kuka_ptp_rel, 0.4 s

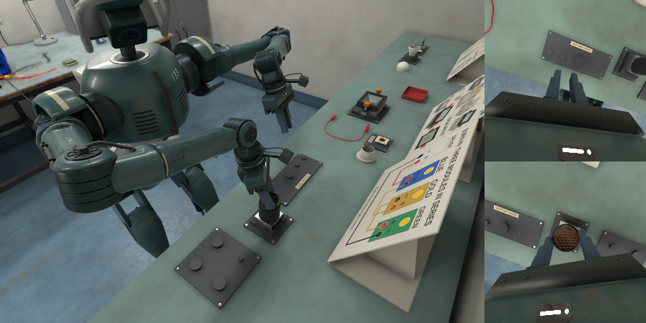R joints 104 16 -103 102 -95 66 56, 457 35 117, 29 18 -94, 55 -84 0, 49. L joints 92 76 -78 141 -98 93 72, 353 272 159, 34 5 -94, 14 -99 0, 18. Torso joints 325. Base. Camera 728 -381 671, -49 57 -66, 77 63 -3

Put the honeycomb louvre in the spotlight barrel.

R: PTP_REL {A1 -0.19, A2 -0.13, A3 -0.12, A4 0.01, A5 -0.28, A6 -0.12, A7 0.22}
R: GRIP(47.4)
